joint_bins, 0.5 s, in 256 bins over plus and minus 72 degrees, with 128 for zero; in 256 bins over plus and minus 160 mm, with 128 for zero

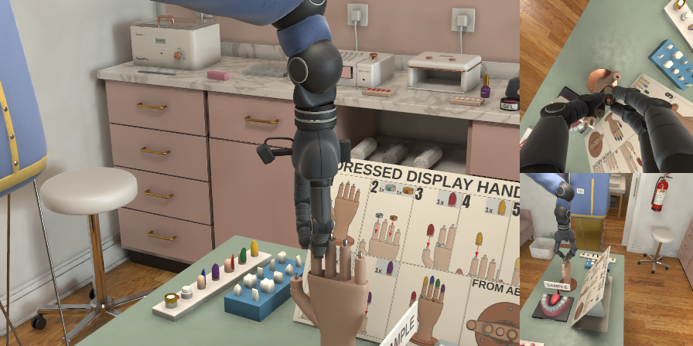R joints 114 17 -120 89 -68 23 41, 843 -44 222, 0 0 -100, -49 87 0, 12, tips 0 -17 176, 15 18 178, -15 18 178. Torso joints 716. Camera 1250 -1059 715, -42 85 -33, 90 43 -3

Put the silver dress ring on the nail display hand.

125 128 127 128 131 125 129 0 128 128 128 128 128 128 128 128 128 128
